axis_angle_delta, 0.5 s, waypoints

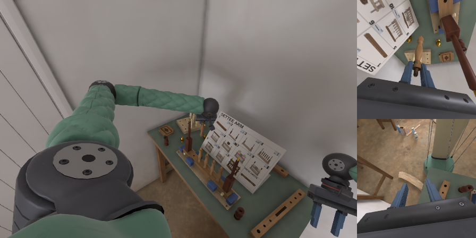R 590 -132 248, -62 -26 -74, -39 92 0, 46. L 704 492 261, 34 39 -86, -75 66 0, 21. Base. Camera 123 68 834, 52 59 -62, 74 -67 -1

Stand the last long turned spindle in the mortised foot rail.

right position: -0.1 0.0 0.0; rotation: 0.00 -0.75 0.66 0.1
left position: -9.5 -3.5 -5.1; rotation: 0.07 -0.09 0.99 9.4; gripper: 0.0
base: 0.0 0.0 0.0
